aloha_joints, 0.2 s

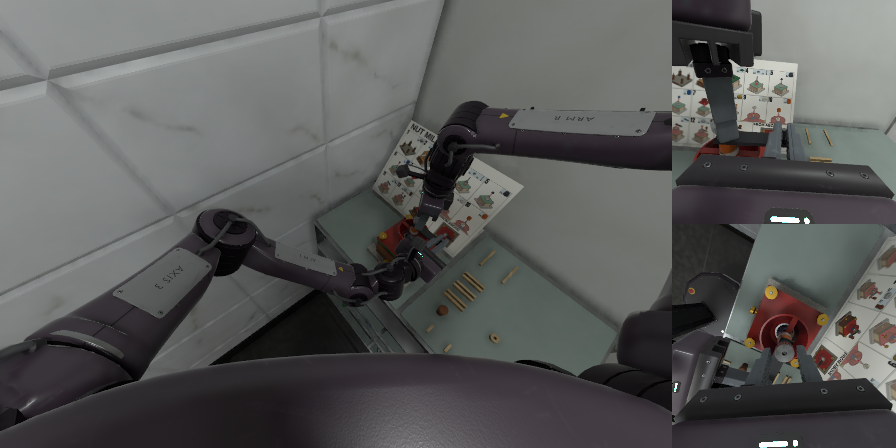R joints 109 45 -124 98 -68 11 74, 499 -256 219, 0 0 -100, 92 -40 0, 36. L joints 65 -5 -124 80 36 -33 72, 435 -299 207, 56 -81 -17, -82 -57 0, 7. Torso joints 881. Base. Camera 129 -6 741, 57 -2 -82, -4 -100 0
[1.127, -0.090, -2.165, 1.403, 0.635, -0.577, 1.264, 0.06, 1.907, 0.783, -2.168, 1.703, -1.187, 0.188, 1.297, 0.33, 0.881, 0.000, 0.000, 0.000]

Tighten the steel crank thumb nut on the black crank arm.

[1.127, -0.089, -2.165, 1.404, 0.634, -0.577, 1.265, 0.00, 1.938, 0.769, -2.214, 1.714, -1.157, 0.201, 0.818, 0.33, 0.881, 0.000, 0.000, 0.000]
